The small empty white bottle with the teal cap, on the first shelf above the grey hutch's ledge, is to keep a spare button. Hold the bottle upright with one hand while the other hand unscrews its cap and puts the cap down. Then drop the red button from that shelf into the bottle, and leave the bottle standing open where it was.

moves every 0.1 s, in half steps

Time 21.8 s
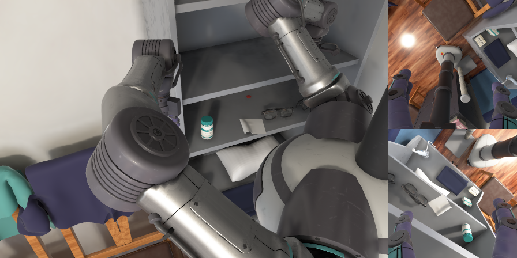C540 R574599431500600500457500410083t500450596i508549597m492549597e535541394 L480590358500600500543500590083t500550596i508451597m492451597e481549303

hold
R500502500 L500502500
R500508500e500508500 L500508500e500508500
R502518499e500518500 L500518500e500518500
R502526499e500528500 L502526499e500528500
R500534500e499536498 L502534499e500536500
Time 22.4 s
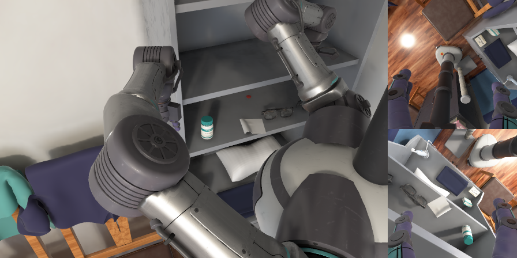C540 R574603431500600500457500410083t500450596i508549597m492549597e535544394 L480594359500600500543500590083t500550596i508451597m492451597e481552303

R499542498e500542500 L499542498e500542500
R499548498e501544502 L499548498e498544499
R500550500e501544502 L500550500e498544499
R500548500e501544502 L500548500e498544501
R500542500e500542500 L502542499e500542500
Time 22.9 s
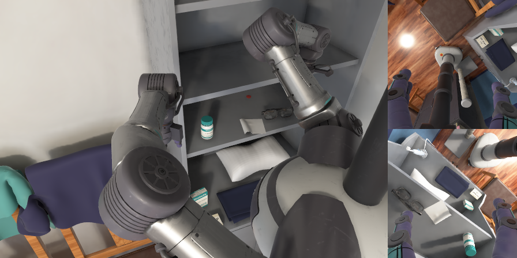C540 R574615431500600500457500410083t500450596i508549597m492549597e535556395 L480607358500600500543500590083t500550596i508451597m492451597e481564303

R500540500e500542500 L502540499e500542500
R500542500e500542500 L499542498e500542500
R501540498e500542500 L499540498e500542500
R501540498e500542500 L500540500e500542500
R500540500e500542500 L500540500e500542500
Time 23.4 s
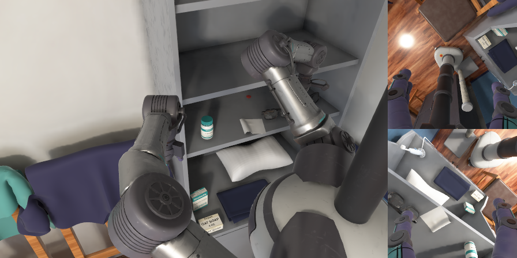C540 R574627430500600500457500410083t500450596i508549597m492549597e535567395 L480618358500600500543500590083t500550596i508451597m492451597e480575303

R500542500e500542500 L500542500e500542500
R500540500e500542500 L500540500e500540500
R500538500e500540500 L502538499e500540500
R500538500e500540500 L502538499e500540500
R500540500e500540500 L499540498e500540500
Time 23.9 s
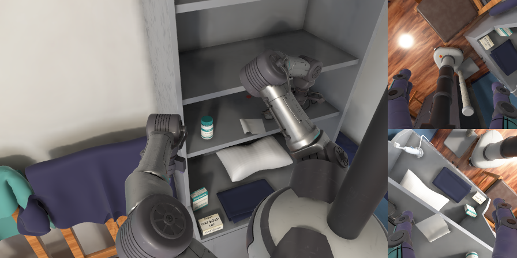C540 R574638431500600500457500410083t500450596i508549597m492549597e535578395 L480629358500600500543500590083t500550596i508451597m492451597e481586303

R499540498e500540500 L499540498e500540500
R501538498e499540498 L500538500e500540500
R502538499e500540500 L500540500e500540500
R500540500e500540500 L500540500e500540500
R500542500e500540500 L500540500e500540500
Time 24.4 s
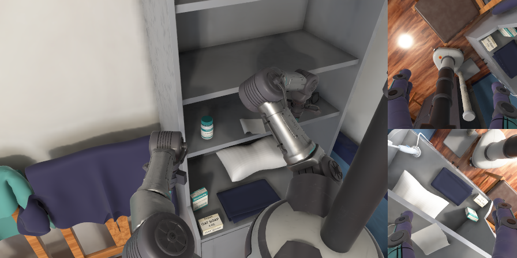C540 R574648431500600500457500410083t500450596i508549597m492549597e535589395 L480640358500600500543500590083t500550596i508451597m492451597e481597303

R500540500e500540500 L502538499e500540500
R500536500e500540500 L502536499e500540500
R500536500e499540498 L500538500e500540500
R500542500e500542500 L500542500e500540500
R500540500e500540500 L499540498e500540500
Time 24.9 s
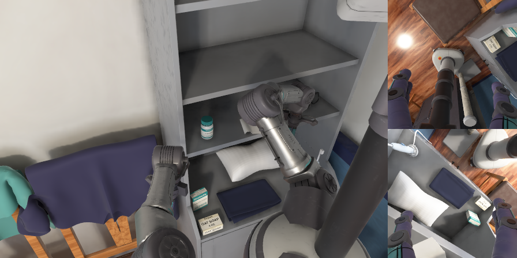C540 R574659431500600500457500410083t500450596i508549597m492549597e535600395 L480651359500600500543500590083t500550596i508451597m492451597e481608303

R501538498e499540498 L499538498e500540500
R501532498e501538496 L500532500e502538499
R500526500e501534496 L500526500e504534501
R500516500e499524498 L502516499e502522499
R502508499 L502508499
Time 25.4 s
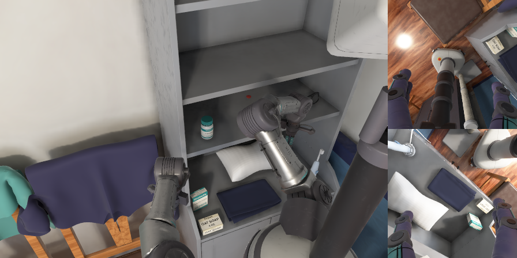C540 R574667431500600500457500410083t500450596i508549597m492549597e535609394 L480658358500600500543500590083t500550596i508451597m492451597e481617303

hold
R500502500
hold
hold
R495498495503506512500t500501500i500499500m500499500 L496508501498504509500t500499500i500501500m500501500
R487498491506514523500t500504500i500496500m500496500 L490516503497508521500t500495500i500505500m500505500
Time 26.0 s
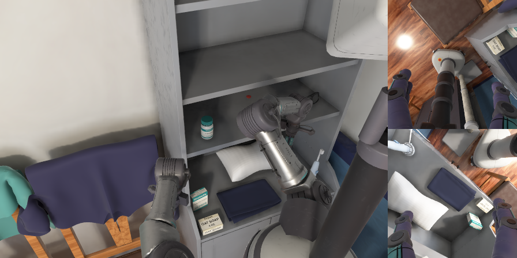C540 R574667430497600501455499410083t500450596i508549597m492549597e536608394 L480659358498600499544501590083t500550596i508451597m492451597e481617303

R475496490510526539500t500508500i500492500m500492500 L483528505497516536500t500492500i500508500m500508500
R463492493514536552500t500510500i500490500m500490500 L477536508498520548500t500490500i500510500m500510500
R454490500514548558500t500506501i500497501m500497501 L475538515505518557500t500491501i500502501m500502501
R453488509509556558500t500519501i500486501m500486501 L475536523512514561500t500483502i500513502m500513502
R450486515500560556500t500498499i500499499m500499499 L479530530526508557500t500503500i500502500m500502500
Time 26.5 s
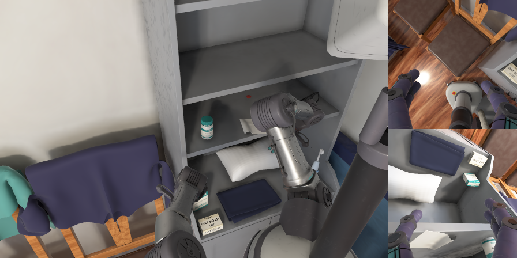C540 R563665430457588520430481431064t500463597i508539598m492539598e543601390 L473668362455589505551522583064t500536597i508461598m492461598e485615307

R448484522492562556500t500498499i500499499m500499499 L485524535539506552500t500503499i500501499m500501499
R448484522486560556500t500502500i500497500m500497500 L491520538549504543500t500504498i500499498m500499498
R448484522480558555500t500523497i500482499m500482499 L499518535556504532500t500497499i500501499m500501499
R448484522474556557500t500500499i500501500m500501500 L505518534562504523500t500478498i500516499m500516499
R447486520470552558500t500492499i500506499m500506499 L508522531566508513500t500500499i500500499m500500499
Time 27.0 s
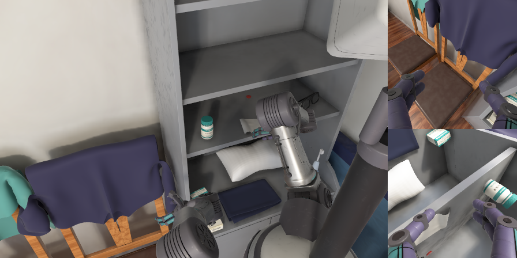C540 R549660436434564540426436481040t500476596i508527598m492527598e545599389 L471673372428557540549501587054t500532597i508467597m492467597e490615313

R446486516466548559500 L514526527567512503500i500497500m500497500e472546510
R446486515462544560500 L514530523567518494500t500510500
R445486511460542560500 L512536515563526489500
R444488509459538563500e503498497 L507542511557532487500
R445490504457534563500i500501500m500501500e498502501 L499542504545542492500
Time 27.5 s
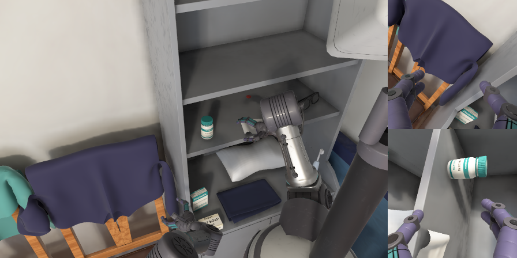C540 R534657440423540551474409532063t500462596i508537597m492536597e546598387 L474682378441526577562453563061t500536596i508465597m492465597e480631312

R447492502455530564500e503500503 L487536499533550501500
R448492499455528564500e505500505 L481522497521554517500
R449494497453526564500e498504507 L479508497513554534500
R451498495454526566500e501506510 L482494501506550546500
R455500494454526566500e513506517 L485482504501544551500
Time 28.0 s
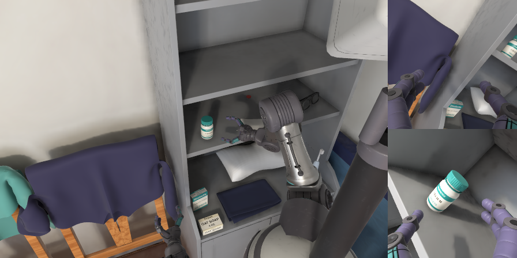C540 R519655440421516559537435566064t500462596i508537597m492537597e546599388 L470687378481503598590460519061t500536596i508464597m492464597e472640304

R461504492456528566500 L491476506502540553500
R466508488459532563500 L498474507503536551500
R474514488463538554500 L500480506502526539500
R485520492468542542500 L499486504503518526500
R493518496476538527500
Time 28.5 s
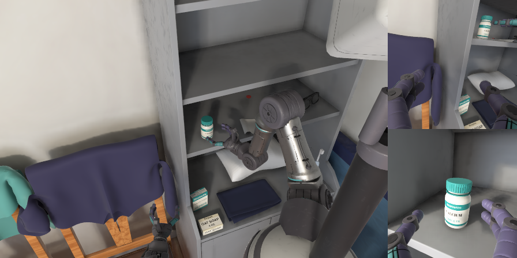C540 R511657438439503579579491561064t500462596i508537597m492537597e548602395 L469681380509500600600498491061t500536596i508464597m492464597e474637305

R498512499485530514500
R500506500493516506500 L500498500500500500500
R502502501498506501500
L502500499
R500498500
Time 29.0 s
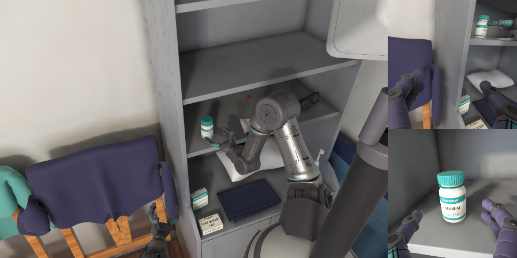C540 R511659438450505587587500550064t500462596i508537597m492537597e547603395 L469681380510500600600500490061t500536596i508464597m492464597e474636305

hold
Rt500502500i500498500m500498500
R498500507t500504500i500497500m500497500
R492500517t500512500i500491501m500491501
R485502529t500501500i500499500m500499500
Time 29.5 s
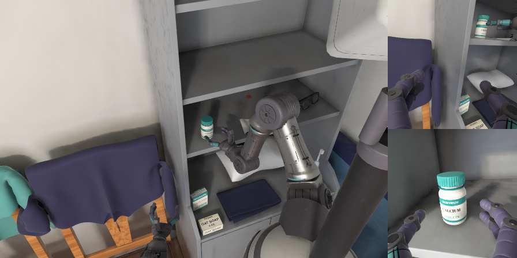C540 R510659439450505587587500550056t500466596i508534597m492534597e547604396 L469681380510500600600500490061t500536596i508464597m492464597e474637305

R481502538
R478500543
R480500543e490512509
R484500533
R489500520
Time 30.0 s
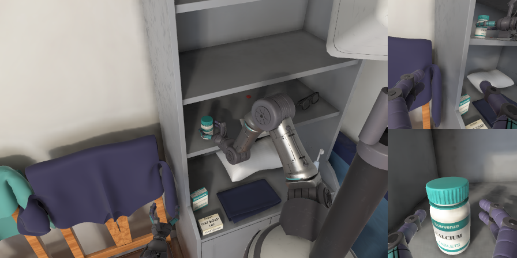C540 R505660450450505587587500550058t500465596i508534597m492534597e545607398 L469681380510500600600500490061t500536596i508464597m492464597e474637305

R494500510
hold
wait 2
Rt500502500i500497500m500497500
Rt500503500i500495500m500495500
Rt500504500
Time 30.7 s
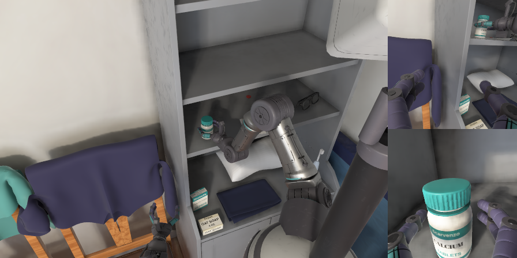C540 R504660451450505587587500550054t500467596i508532597m492532597e545607399 L469681380510500600600500490061t500536596i508464597m492464597e474637305

Ri500495500m500495500
Rt500503500i500495500m500495500
Ri500495500m500495500
Rt500503500i500495500m500495500
Rt500503500i500495500m500495500
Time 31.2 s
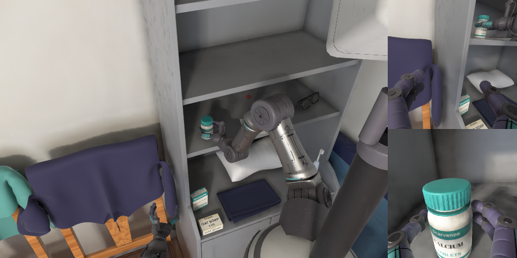C540 R504660451450505587587500550043t500471596i508525597m492525597e545607399 L469681380510500600600500490061t500536596i508464597m492464597e474637305

Rt500503500i500495500m500495500
Rt500504500i500495500m500495500
Rt500500499i500495500m500499500
Rt500506499i500496499m500496499
Rt500514498i500492498m500491498
Rt500520496i500488497m500487497
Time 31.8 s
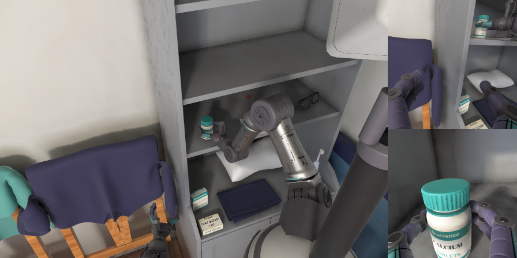C540 R504660451450505587587500550038t500472596i508521597m492522597e545607399 L469681380510500600600500490061t500536596i508464597m492464597e474637305

hold
Rt500519495i500486496m500485496
Rt500518496
Ri500485496
hold
R499496498
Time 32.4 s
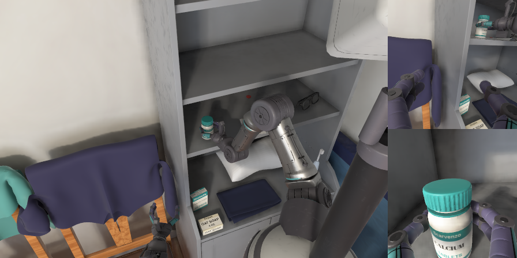C540 R504660451450505587587500550036t500474596i508521597m492522597e545607399 L469681380510500600600500490061t500536596i508464597m492464597e474637305

R501490496500498500500
R501486487500488500500
R503482474501476502500
R506486459500460500500
R505492443500444500500
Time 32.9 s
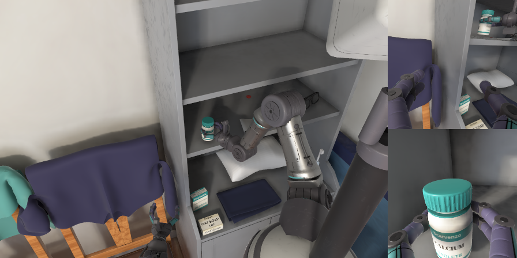C540 R505656444432505573573500568036t500474596i508521597m492521597e551604398 L469681380510500600600500490061t500536596i508464597m492464597e474637305

R507498432500436500500e542490501
R503502427500436500500e506490490
R495506421500444500500e482496488
R487516414500456500500e481502497
R478524411500466500500e478510504
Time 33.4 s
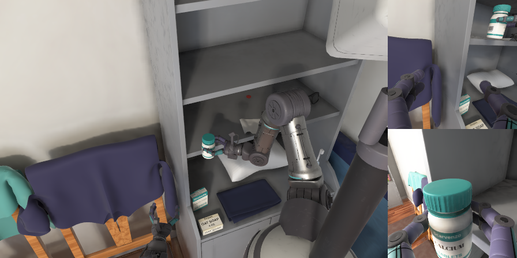C540 R503659422405505532532500595036t500474596i508521597m492521597e553602397 L469681380510500600600500490061t500536596i508464597m492464597e474637305

R468528411500476500500e467518509
R453532419500482500500e455524510
R436534432500484500500e452534515
R421534447500486500500e445538511
R412534457500488500500
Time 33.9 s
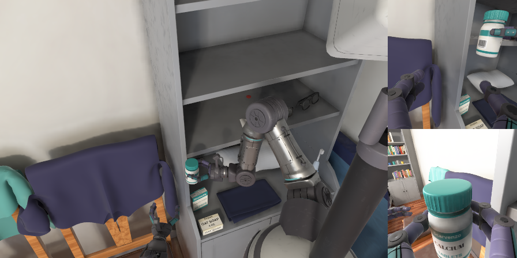C540 R487668404402505517517500599036t500474596i508521597m492522597e542610400 L469681380510500600600500490061t500536596i508464597m492464597e474637305

R412532457500488500500
R422530455500490500500
R441522452500492500500
R463512446
R481504443500498500500
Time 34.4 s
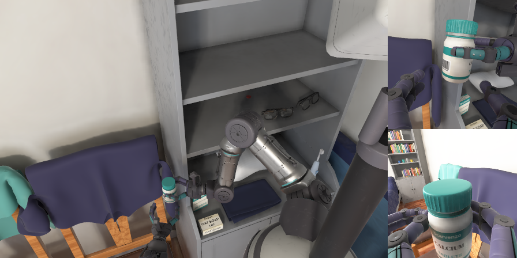C540 R471674390401505510510500599036t500474596i508521597m492521597e527618396 L469681380510500600600500490061t500536596i508464597m492464597e474637305

R491500442
R495500452
R497500466
R499498480e490498484
R500498492
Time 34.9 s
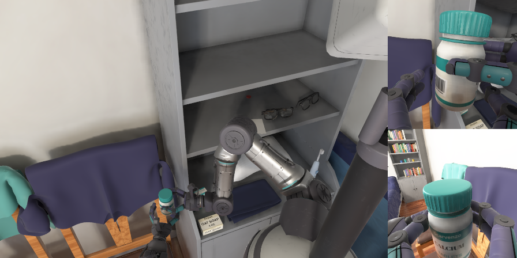C540 R470674381401505510510500600036t500474596i508521597m492521597e523619390 L469681380510500600600500490061t500536596i508464597m492464597e474637305

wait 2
Lt500496500i500503500m500503500
Lt500494500i500504500m500504500
Lt500495500i500504500m500504500
Li500504500m500504500
Li500505500m500505500
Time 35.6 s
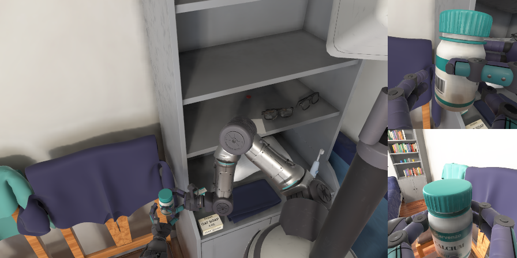C540 R470674381401505510510500600036t500474596i508521597m492521597e522618390 L469681380510500600600500490051t500531596i508469597m492469597e474637305

Lt500499500
Lt500498500i500505500m500505500
Lt500497500i500505500m500505500
Lt500497500i500505500m500505500
Lt500496500i500505500m500505500
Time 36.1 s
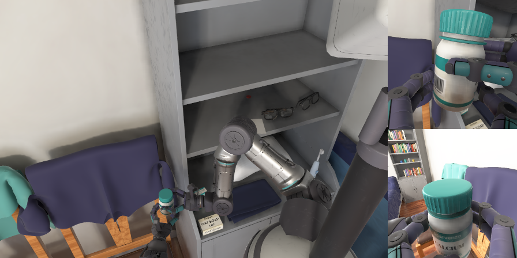C540 R470674381401505510510500600036t500474596i508521597m492522597e522618390 L469681380510500600600500490042t500529596i508476597m492476597e474637305

Lt500502500i500505500m500505500
Li500505500m500502500
Lt500498500i500501500
Lt500481497i500510498m500510498
Lt500469490i500521492m500522492
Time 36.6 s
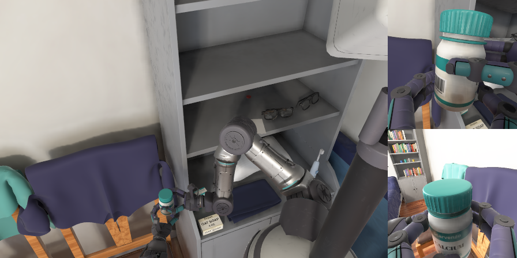C540 R470674381401505510510500600036t500474596i508521597m492521597e522618390 L469681380510500600600500490039t500528596i508479597m492478597e474637305

Lt500463483i500529487m500529487
Li500529487
Lt500464482i500530486m500530487
Lt500465483
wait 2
R502500499t500509499i500493499m500492499
Rt500501500i500499500m500499500
Rt500499500i500501500m500501500
hold
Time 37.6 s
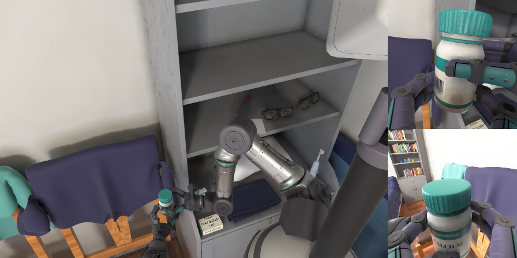C540 R470674381401505510510500600040t500471596i508522597m492523597e522619390 L469681380510500600600500490035t500526596i508480596m492479596e474637305

Ri500501500m500501500
Rt500499500i500501500m500501500
Rt500496500i500505500m500505500
Rt500496500i500506500m500506500
hold
Rt500501500
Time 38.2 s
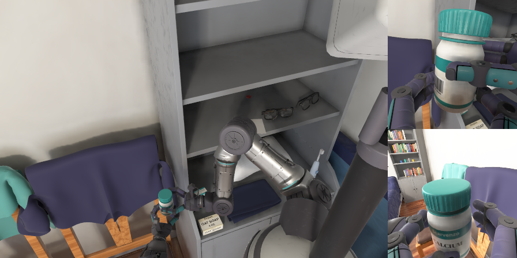C540 R470674381401505510510500600049t500467596i508528597m492528597e522619390 L469681380510500600600500490035t500526596i508480596m492479596e474637305

R499496498500500492500t500499500i500504500m500504500
R499492498499500482500t500497500i500506500m500505500
R499486498496500464500t500497500i500505500
R498482501493500442500
R500478500485504429500
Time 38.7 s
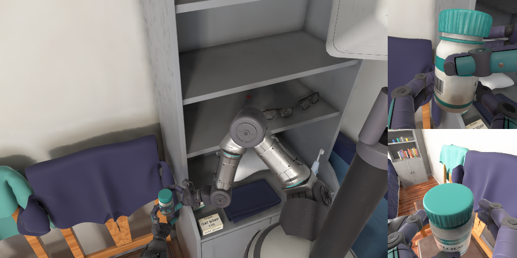C540 R469672381405531509510500600057t500465596i508534597m492533597e530607386 L469681380510500600600500490035t500526596i508480596m492479596e474637305

R499476498474512428500
R499478498462524436500
R499482498452536446500
R501486498450546451500
R499486496453554455500
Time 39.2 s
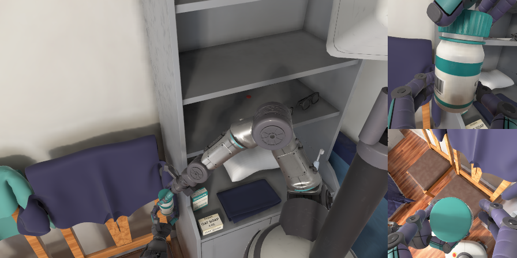C540 R470667381439579507540522589057t500465596i508534597m492533597e537596370 L469681380510500600600500490035t500526596i508480596m492479596e474637305

R499488496458560458500e467514430
R499490496461564457500e463522456
R499494498467568455500e460526484
R498496499474570455500e460530507
R498500501481566460500e460534515
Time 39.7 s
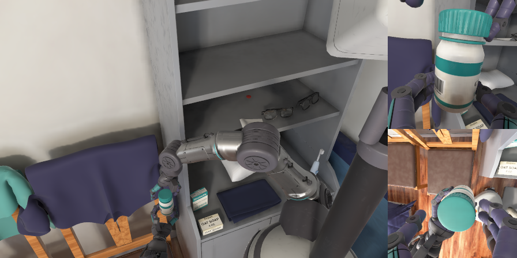C540 R469665380478597503589519541057t500465596i508534597m492534597e527602361 L469681380510500600600500490035t500526596i508480596m492479596e474637305

R501502502488558464500
R500504500492544471500t500503500i500499500m500499500
R500504500495526483500t500508500i500495500m500496500
R500504500t500502500i500499500m500499500
R502502499t500502500i500498500m500498500
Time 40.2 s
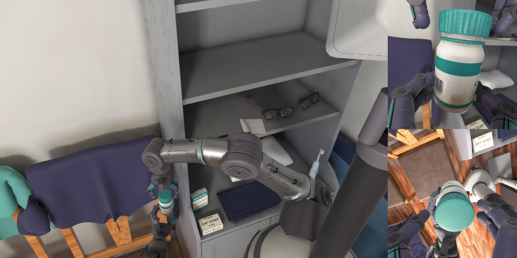C540 R469666380500600500600500508050t500470596i508531597m492531597e520609362 L469681380510500600600500490035t500526596i508480596m492479596e474637305

R502500499500500500500t500497500i500501500m500501500
Rt500498500
R500500500
R502500499t500501500i500499500m500499500
R506500498t500507500i500494500m500494500
R506500498t500501500i500499500m500499500
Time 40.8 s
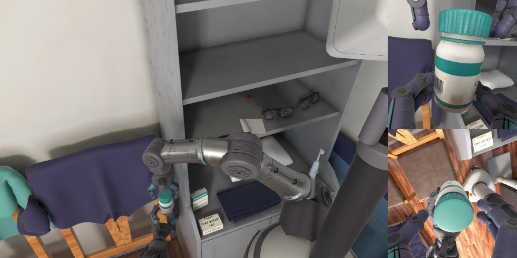C540 R470666380500600500600500508050t500469596i508531597m492531597e520609362 L469681380510500600600500490035t500526596i508480596m492479596e474637305

Rt500503500i500497500m500497500
R502500499i500495500m500495500
Ri500495500m500495500
Rt500503500i500495500m500495500
Rt500504500i500495500m500495500
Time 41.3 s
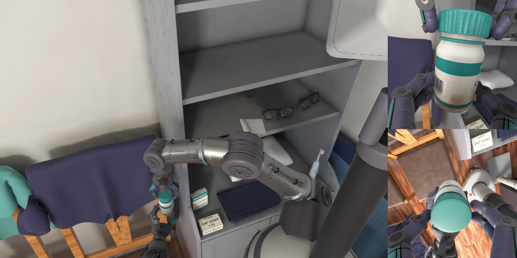C540 R470666380500600500600500508040t500473596i508524597m492524597e521608361 L469681380510500600600500490035t500526596i508480596m492479596e474637305

Rt500505500i500495500m500495500
Rt500505500i500495500m500495500
Rt500500499i500499500m500495500
Rt500510498i500492498m500493498
Rt500525491i500482494m500483494
Rt500535482i500473489m500474489
R500500500500496500500t500535481i500472488m500473488
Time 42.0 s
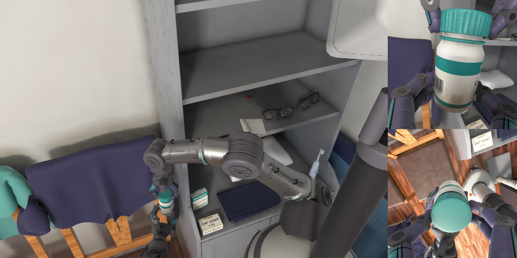C540 R470666380500600500600500508032t500477595i508521596m492520596e521608361 L469681380510500600600500490035t500526596i508480596m492479596e474637305

R500498500500490500500t500535481i500471488m500472488
R500498500498480501500t500534481i500471487
R500498500498468501500
R502498499500456500500i500470487e506494521
R502498499500448500500
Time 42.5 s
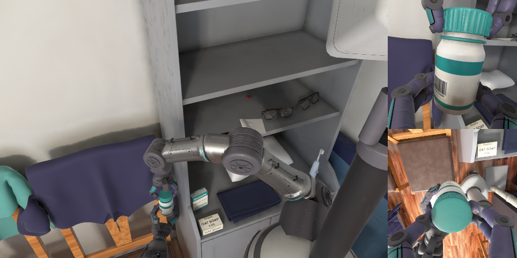C540 R470666380500600500594500535032t500477595i508521597m492520597e521608364 L469681380509500600600500491034t500526596i508481596m492481596e474636305

R500498500500438500500
R500498500500430500500e506498523 Li500528487m500527488
R500498500500418500500
R501498502501406502500
R501498502501398502500
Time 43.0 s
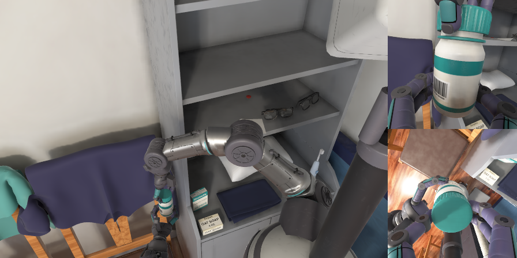C540 R470666380499600499547501588032t500477595i508521597m492520597e523607370 L469681380509500600600499491033t500525595i508481596m492481596e474636305

R502498499502396499500
R502498499502396499500
R500498500500396500500
R500498500500396500500
R500498500500396500500
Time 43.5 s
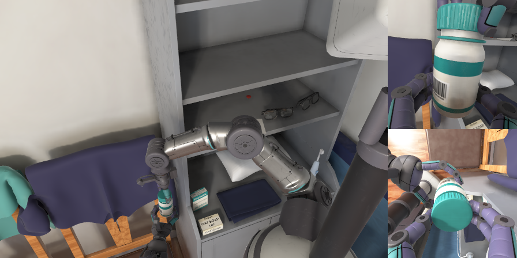C540 R470666380500600500455500589032t500477595i508522597m492520597e524608377 L469681380510500600600499490033t500525595i508481596m492481596e474637305

R500498500500396500500
R500498500500398500500
R502498499500398500500t500533482m500471486
R502498499500396500500
R501500498500396500500
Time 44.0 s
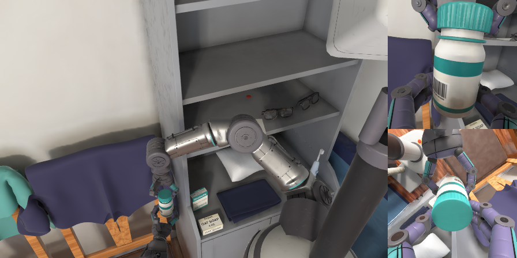C540 R470666380499600500401499515032t500477595i508522597m492520597e524610382 L469681380510500600600499490033t500525595i508481596m492481596e474636305

R501500498499396498500
R502498499501396498500e500516523
R502498499501396498500
R504498501499398498500
R504498501499398498500
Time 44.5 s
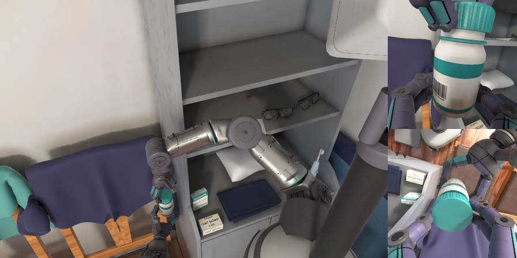C540 R470666380499600499430499428032t500478595i508522597m492520597e525614388 L469681380510500600600500490033t500525595i508481596m492481596e474637305

R504500499501396498500
R502500501502396499500
R502500501502396499500
R502500501504396499500e498516515
R502498501504396499500
